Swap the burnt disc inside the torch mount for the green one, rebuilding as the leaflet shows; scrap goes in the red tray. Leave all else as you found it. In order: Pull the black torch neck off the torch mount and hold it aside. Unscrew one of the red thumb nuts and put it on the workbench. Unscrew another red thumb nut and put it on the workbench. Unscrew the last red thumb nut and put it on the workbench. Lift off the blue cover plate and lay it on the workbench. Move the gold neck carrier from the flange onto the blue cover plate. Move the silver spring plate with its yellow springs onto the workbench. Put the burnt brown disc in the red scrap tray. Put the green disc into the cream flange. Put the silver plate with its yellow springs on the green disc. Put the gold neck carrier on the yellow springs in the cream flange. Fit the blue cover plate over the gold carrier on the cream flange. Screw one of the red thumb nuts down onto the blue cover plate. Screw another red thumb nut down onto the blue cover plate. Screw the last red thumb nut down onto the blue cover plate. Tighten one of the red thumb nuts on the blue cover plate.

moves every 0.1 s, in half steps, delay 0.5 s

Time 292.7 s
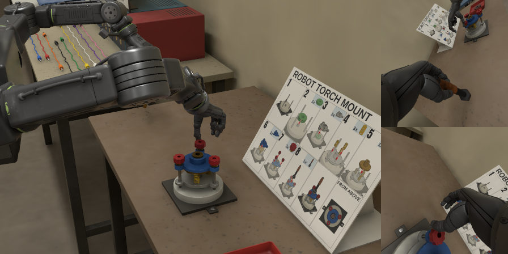C527 R510647523500600500571500570039t520515604i520567606m506567605r491534556l482533550e477572438 L460630600500600500409500543015t513476605i519447606m503450605r490455602l477454592e366590614

R470498493t501492501
R469498505t503493501 Lt504486496i498514495m501501500
R474498515t505495501
R479498525t507498500
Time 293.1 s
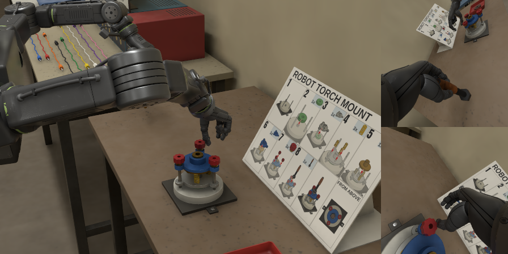C527 R512647518500600500571500570034t511520604i520567606m506567605r491534556l482533550e476572434 L460630599500600500410500543015t513476605i519447606m503450605r490455602l477454592e366590614

R489498529t508501500
R499498532t508505500e500498534
R506490529t506508500 Lt501485495
R509482524t504511500
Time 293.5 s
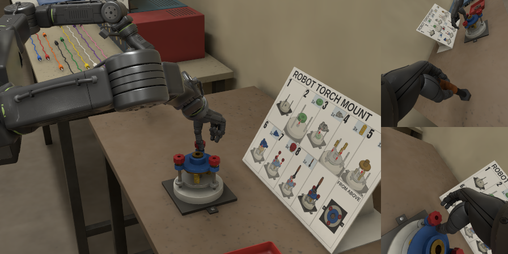C527 R508647516500600500571500571043t507511604i520567606m506567605r491534556l482533550e476571432 L460629599500600500410500543015t513476605i518447606m503450605r490455602l477454592e366590614

R511476515t501509500
R508474503t498503500
R495480476t497499500 Lt500486496
R483490453t497498500
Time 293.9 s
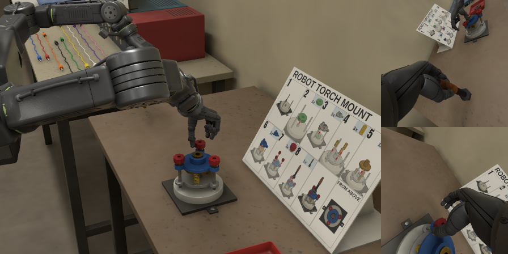C527 R505647520500600500571500571051t513503604i520567606m506567605r491534556l482533550e476571436 L460629599500600500410500543015t515476605i517447606m504450605r490455602l477454592e366590614

R477498443
R479498447
R485500467
hold
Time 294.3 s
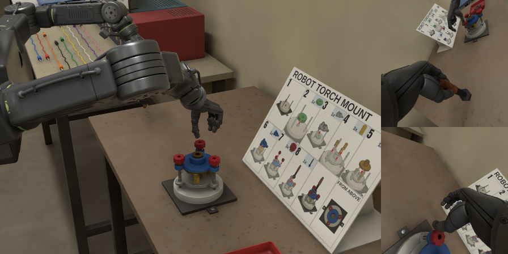C527 R507644524500600500571500571040t516514604i520567606m506567605r491534556l482533550e476570439 L460630600500600500410500543015t514476605i517447606m504450605r490455602l477454592e366590614

R496500495
hold
hold
R508512496
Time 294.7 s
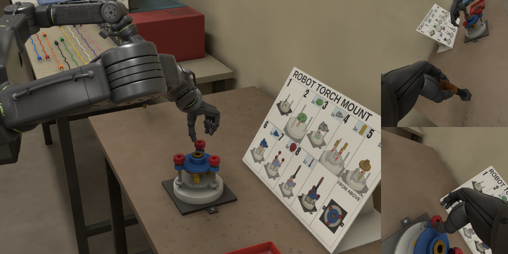C527 R504642516501600500571499571042t513512604i520567606m506567605r491534556l482533550e475568431 L460629599500600500410500543015t513476605i517447606m504449606r490455602l477454592e366590614

R517524497
R516526505e506516519
R508518516
R495508524
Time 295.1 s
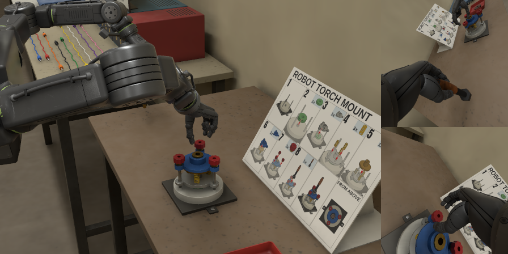C527 R503642515500600500571500571042t513512604i520567606m506567605r491534556l482533550e475568429 L460630600500600500410500543015t513476605i517447606m504449606r490455602l477454592e366590614

R490502527
R493500530
R503498530t504507501
R517498525t503510501
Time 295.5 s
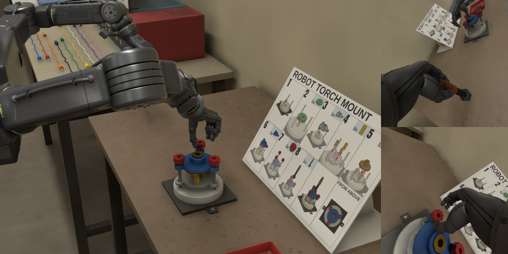C527 R506646515500600500571500570042t513512604i520567606m506567605r491534556l482533550e476570430 L460629600500600500410500543015t513476605i517447606m504449606r490455602l477454592e366590614

R525498516t501512500
R530498503t499513500
R531500488t496510499
R525500476t494506499e500498490
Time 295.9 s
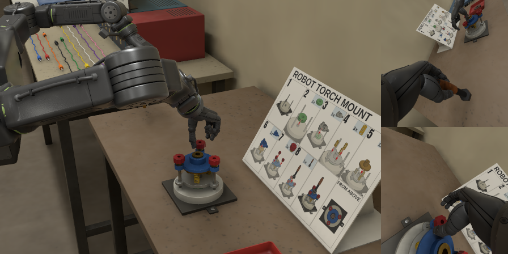C527 R505647519500600500571500571049t510505604i520567606m506567605r491534556l482533550e476571435 L460629599500600500410500543015t513476605i517447606m504449606r490455602l477454592e366590614

R517498470t494501499
R504498468t495497500
R493498470t498494501
R482498474t500493501
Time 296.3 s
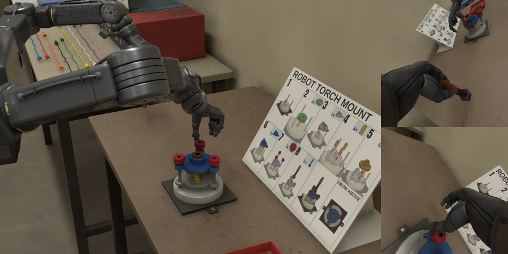C527 R508647523500600500571500570041t518513605i520567606m506567605r491534556l482533550e476572439 L460630600500600500409500543015t513476605i517447606m504449606r490455602l477454592e366590614

R474498481t502493501
R469498492t503493500
R468498504t504494500
R471498516t506495500
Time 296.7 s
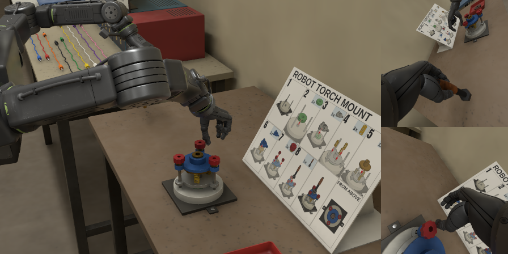C527 R512647519500600500571500570035t511520604i520567606m506567605r491534556l482533550e476572436 L460629599500600500410500543015t513476605i517447606m504449606r490455602l477454592e366590614

R478498526
R489498532t508501501
R502498531t507504501
R515498523t504507500
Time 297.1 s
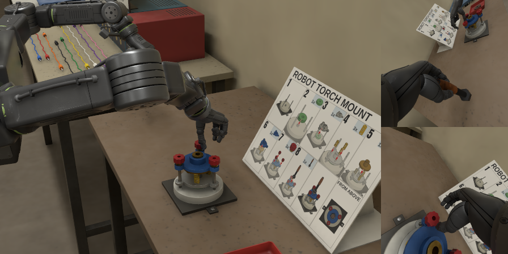C527 R509647515500600500571500571040t508514604i520567606m506567605r491534556l482533550e476571432 L460630599500600500410500543015t513476605i517447606m504449606r490455602l477454592e366590614

R522498514t501508500
R529498501t498507500e501504513
R528498489t496505500e500502503
R525498479t494504500e500500490
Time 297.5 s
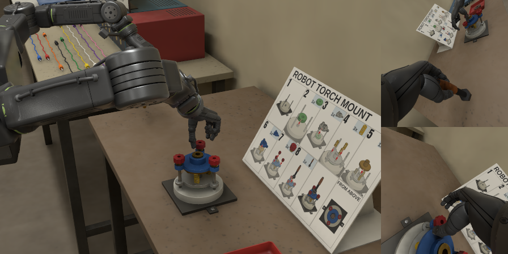C527 R505647519500600500571500571050t513504604i520567606m506567605r491534556l482533550e476571435 L460629599500600500410500543015t513476605i517447606m504449606r490455602l477454592e366590614

R518500469t491501499e501502481
R506500465t490498499e501500476 Lt500486496i500513496m500502499
R494502464t491495500e499498474
R481500471t494492500
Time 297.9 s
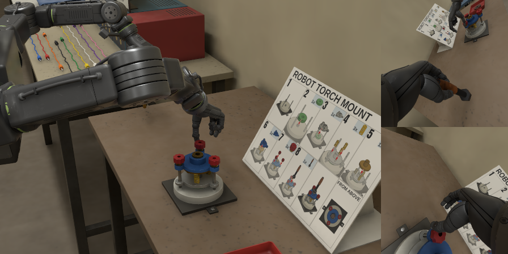C527 R508647523500600500571500570043t520511605i520567606m506567605r491534556l482533550e476572438 L460630600500600500410500543015t513476605i517447606m504449606r490455602l477454592e366590614

R473498483t498493501
R469498495t502496501
R469498505t504499501 Lt503486496
R474498515t506500501
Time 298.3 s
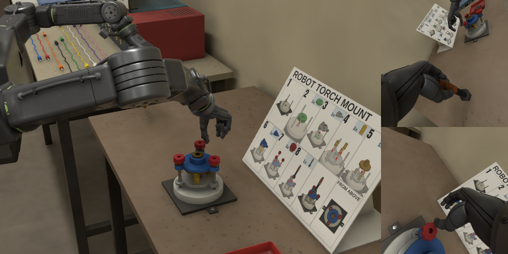C527 R512646519500600500571500570034t514520603i520567606m506567605r491534556l482533550e476572436 L460630600500600500410500543015t513476605i518447606m504449606r490455602l477454592e366590614

R479498525t507501500
R489498529t509503500
R499498532t510507500
R514498525t509511500
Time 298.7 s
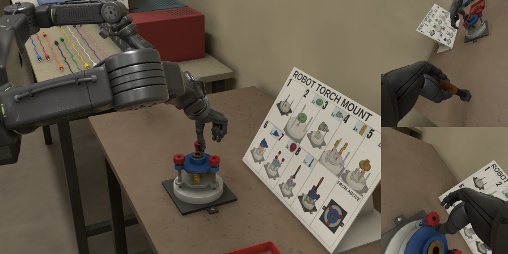C527 R509647516500600500571500570043t507512604i520567606m506567605r491534556l482533550e476571432 L460629599500600500410500543015t511476604i518448606m504449606r490455602l477454592e366590614

R524500518t504512500e501504523
R530500503t500509500e500502510 Lt504485496
R528498489t497503500
R522498477t495500500
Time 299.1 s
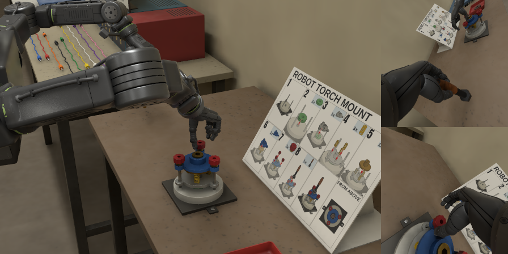C527 R505647519500600500571500571050t509504604i520567606m506567605r491534556l482533550e476571435 L460629599500600500410500543015t512476604i518448606m504449605r490455602l477454592e366590614

R514500471t494497500
R505500466t493495500
R495500466t495492501
R489492467t496491501
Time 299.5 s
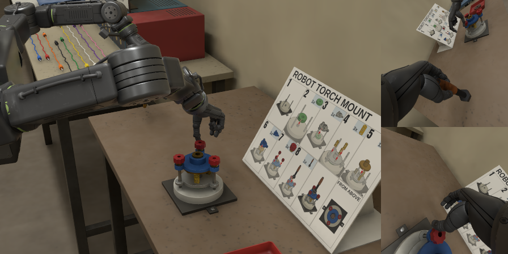C527 R508647523500600500571500571040t518514604i520567606m506567605r491534556l482533550e476572439 L460630600500600500409500543015t512476604i518448606m504449605r490455602l477454592e366590614

R484482471t499490501
R464474481t500494500
R444474491t502500500e491474486
R451484496e494480495
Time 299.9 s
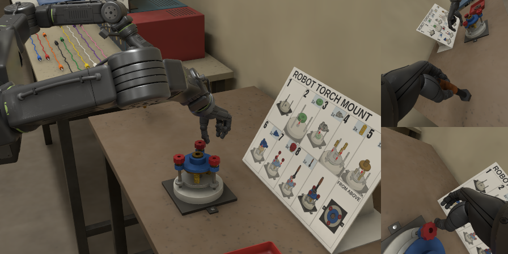C527 R512646519500600500571500570034t514520604i520567606m506567605r491534556l482533550e476572436 L460630600500600500410500543015t513476605i518447606m504449605r490455602l477454592e366590614

R472492497
hold
Rt501501500
hold
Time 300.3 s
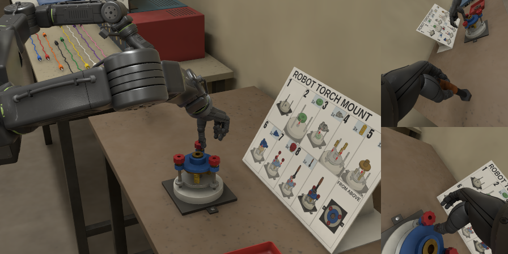C527 R510644514500600500571500570044t510510605i520567606m506567605r491534556l482533550e476570430 L460629599500600500410500543015t513476605i518447606m504449605r490455602l477454592e366590614

R498498499500496500500t501503500i499497500m500497500
R498500499500472500500t500504499i499496499m500498499r500500499
R500504497499444502500t501511499i499493499m500495499r500500498l500500499
R501508496502420501500t500501500i500500499m500499500r501500500l500500501
